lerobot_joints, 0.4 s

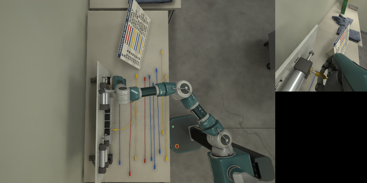R joints 100 64 -80 64 -123 96 -79, 594 -569 311, 35 13 -93, -18 -96 -20, 0, tips 18 35 107, 19 56 109, 7 45 63, -10 42 57, -20 38 54. Torso joints 728. Camera 467 -437 1320, -1 -7 -100, -98 18 0
{"j1.pos": 99.9, "j2.pos": 64.0, "j3.pos": -80.1, "j4.pos": 63.7, "j5.pos": -123.0, "j6.pos": 96.0, "j7.pos": -78.5, "grip.pos": 0, "thumb_x.pos": 18.4, "thumb_y.pos": 35.3, "thumb_z.pos": 106.6, "index_x.pos": 18.5, "index_y.pos": 56.4, "index_z.pos": 108.6, "middle_x.pos": 6.6, "middle_y.pos": 44.8, "middle_z.pos": 63.1, "ring_x.pos": -10.2, "ring_y.pos": 42.1, "ring_z.pos": 56.8, "little_x.pos": -20.3, "little_y.pos": 37.9, "little_z.pos": 53.8, "t1.pos": 727.6}

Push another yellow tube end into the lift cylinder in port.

{"j1.pos": 100.0, "j2.pos": 62.7, "j3.pos": -80.2, "j4.pos": 61.5, "j5.pos": -123.4, "j6.pos": 95.3, "j7.pos": -79.1, "grip.pos": 1, "thumb_x.pos": 21.1, "thumb_y.pos": 57.0, "thumb_z.pos": 91.3, "index_x.pos": 23.4, "index_y.pos": 34.7, "index_z.pos": 92.1, "middle_x.pos": 6.6, "middle_y.pos": 44.8, "middle_z.pos": 63.1, "ring_x.pos": -10.5, "ring_y.pos": 42.4, "ring_z.pos": 56.0, "little_x.pos": -19.4, "little_y.pos": 37.9, "little_z.pos": 54.4, "t1.pos": 727.6}
